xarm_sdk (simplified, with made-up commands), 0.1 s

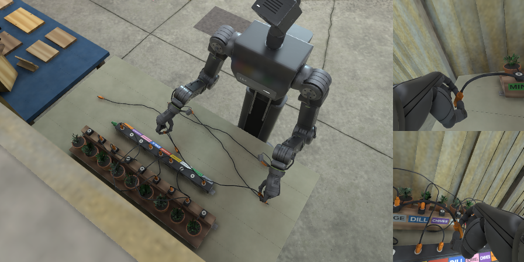R 475 -248 182, 40 22 -89, 83 -51 25, 3, tips 15 28 90, 16 49 92, 6 38 52, -9 35 47, -18 35 43. L 475 254 181, 38 -21 -90, -80 -56 -20, 3, tips 14 -28 90, 16 -49 91, 6 -38 53, -8 -35 48, -18 -34 43. Base. Camera 908 244 1314, -41 -29 -87, -58 81 0
right.set_servo_cartesian([475.0, -248.3, 182.3, 164.4, -22.6, 64.5])
right.set_gripper_position(34)
right.move_thumb(15.3, 27.7, 90.1)
right.move_index(15.5, 49.3, 91.7)
right.move_middle(5.8, 37.7, 52.3)
right.move_ring(-8.7, 34.9, 47.1)
right.move_little(-18.2, 34.8, 42.7)
left.set_servo_cartesian([474.8, 254.4, 180.6, -167.4, -22.2, -59.7])
left.set_gripper_position(35)
left.move_thumb(14.3, -27.6, 89.9)
left.move_index(15.7, -49.4, 90.9)
left.move_middle(5.7, -37.5, 53.0)
left.move_ring(-8.3, -34.9, 47.8)
left.move_little(-18.1, -34.4, 43.2)
base.move(0.0, 0.0, 0.0)

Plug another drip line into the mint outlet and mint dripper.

right.set_servo_cartesian([490.4, -243.8, 197.2, 164.6, -28.8, 61.4])
right.set_gripper_position(0)
right.move_thumb(16.1, 34.4, 87.0)
right.move_index(16.3, 44.3, 89.7)
right.move_middle(5.8, 37.7, 52.2)
right.move_ring(-8.9, 35.1, 46.8)
right.move_little(-17.6, 34.0, 43.3)
left.set_servo_cartesian([490.6, 246.3, 194.5, -167.5, -28.2, -57.1])
left.set_gripper_position(0)
left.move_thumb(15.3, -34.6, 87.9)
left.move_index(16.7, -43.4, 88.9)
left.move_middle(5.7, -37.5, 52.9)
left.move_ring(-8.3, -35.0, 47.6)
left.move_little(-18.1, -35.4, 43.2)
base.move(-0.1, -0.1, 0.0)
